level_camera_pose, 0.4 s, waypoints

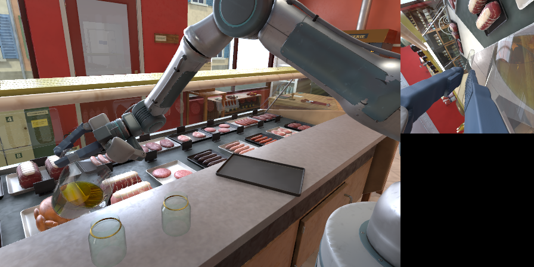R -343 269 537, -81 35 -46, 55 71 -43, 9. Camera 473, 1 33 94, 100 -2 0
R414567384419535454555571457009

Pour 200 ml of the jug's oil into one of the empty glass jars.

R416565383416532456550577461000
